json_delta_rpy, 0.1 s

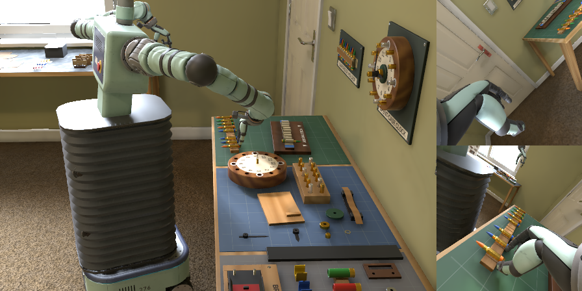R 357 -351 40, -25 7 -96, 29 96 0, 13, tips 12 21 105, 13 58 106, 6 36 63. L 301 420 203, 0 1 -100, -94 34 0, 26, tips 13 -12 104, 13 -66 105, 5 -36 62. Base. Camera -285 -1783 753, 33 84 -42, 93 -37 -1

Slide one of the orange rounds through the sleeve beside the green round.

{"right": {"position": {"x": -0.1, "y": 0.6, "z": -4.1}, "rotation": {"roll": 0.0, "pitch": -0.2, "yaw": 0.2}, "grip": 0.15, "thumb": {"thumb_x": 0.0, "thumb_y": 2.1, "thumb_z": 0.0}, "index": {"index_x": -0.5, "index_y": -2.3, "index_z": -0.1}}}
